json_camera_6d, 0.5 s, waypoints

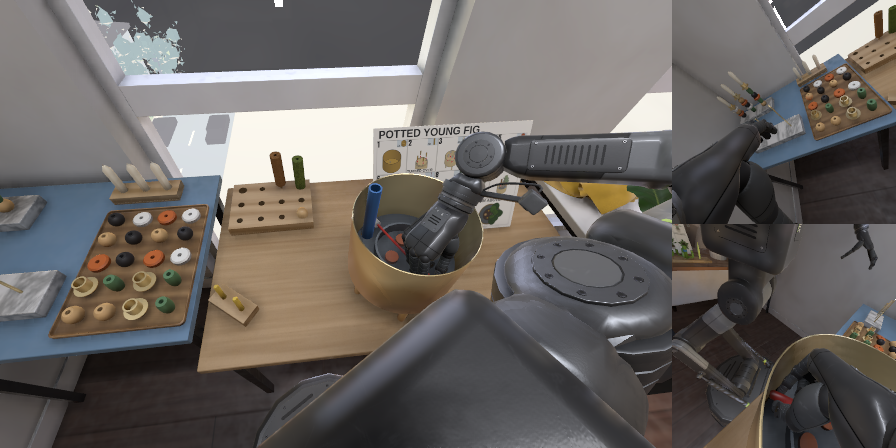R 174 100 512, 15 81 57, -87 38 -31, 1, tips 15 35 124, 16 59 126, 6 44 68, -10 41 61, -21 40 55. L -548 209 255, -1 60 80, 36 75 -56, 96, tips 14 31 112, 21 -124 112, 4 -125 113, -13 -125 110, -29 -121 89. Base. Head -36 52. Camera 677, 1 -60 -80
{"right": {"position": [0.174, 0.100, 0.512], "rotation": [0.465, 0.454, -0.760, -0.873, 0.381, -0.306], "gripper": 0.001, "thumb": [0.015, 0.035, 0.124], "index": [0.016, 0.059, 0.126], "middle": [0.006, 0.044, 0.068], "ring": [-0.010, 0.041, 0.061], "little": [-0.021, 0.040, 0.055]}, "left": {"position": [-0.548, 0.209, 0.255], "rotation": [0.932, -0.282, 0.226, 0.361, 0.746, -0.560], "gripper": 0.096, "thumb": [0.014, 0.031, 0.112], "index": [0.021, -0.124, 0.112], "middle": [0.004, -0.125, 0.113], "ring": [-0.013, -0.125, 0.110], "little": [-0.029, -0.121, 0.089]}, "base": [0.000, 0.000, 0.000], "head": [-0.629, 0.904]}

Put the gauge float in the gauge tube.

{"right": {"position": [0.175, 0.088, 0.496], "rotation": [0.464, 0.454, -0.761, -0.873, 0.380, -0.306], "gripper": 0.000, "thumb": [0.015, 0.041, 0.123], "index": [0.017, 0.053, 0.124], "middle": [0.006, 0.044, 0.068], "ring": [-0.010, 0.041, 0.061], "little": [-0.021, 0.040, 0.055]}, "left": {"position": [-0.548, 0.209, 0.255], "rotation": [0.932, -0.282, 0.226, 0.362, 0.746, -0.560], "gripper": 0.096, "thumb": [0.015, 0.031, 0.112], "index": [0.021, -0.124, 0.111], "middle": [0.004, -0.125, 0.113], "ring": [-0.013, -0.125, 0.110], "little": [-0.029, -0.121, 0.088]}, "base": [0.000, 0.000, 0.000], "head": [-0.627, 0.903]}
